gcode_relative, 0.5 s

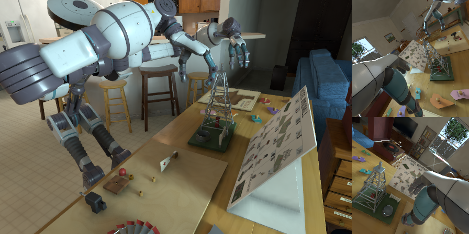R 708 96 286, 3 2 -100, 98 20 3, 79, tips 21 8 153, 34 108 155, 9 108 155. L 686 528 256, 20 -21 -96, -68 67 -29, 119, tips 21 14 152, 30 -130 154, 6 -130 154. Camera 1108 -537 491, -56 71 -44, 79 61 -2

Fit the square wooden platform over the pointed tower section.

T1 G91 G1 X-16.5 Y-124.2 Z-63.8 A-0.4 B0.6 C-0.8 S79.9
T2 G91 G1 X-0.1 Y0.2 Z0.0
